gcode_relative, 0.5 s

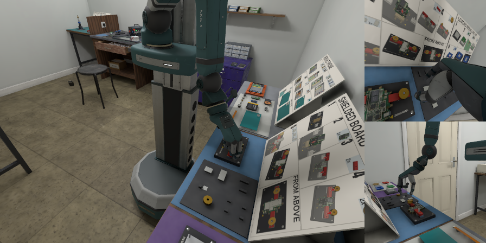R 293 430 73, -12 14 -98, 70 71 1, 22, tips 15 21 124, 16 73 125, 6 43 74. Base. Camera 742 462 483, -73 -35 -58, -46 89 4

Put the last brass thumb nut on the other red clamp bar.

G91 G1 X71.3 Y-5.2 Z-4.4 A-4.0 B-3.8 C0.3 S22.3
